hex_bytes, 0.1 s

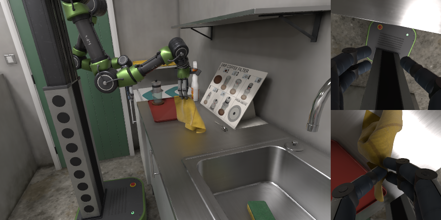R 78 286 911, 0 99 -10, -36 -10 -93, 0, tips 0 -7 146, 12 5 147, -12 5 147. L -246 371 1199, 0 100 0, 32 0 -95, 40, tips 0 29 145, 12 -28 146, -12 -28 147. Base. Camera 453, -2 36 93, 100 6 0

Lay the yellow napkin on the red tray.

78974485E7FB7F274DFFF8008008008008008008008008008007FC800800800800AE1800800800800800800800800800800800800
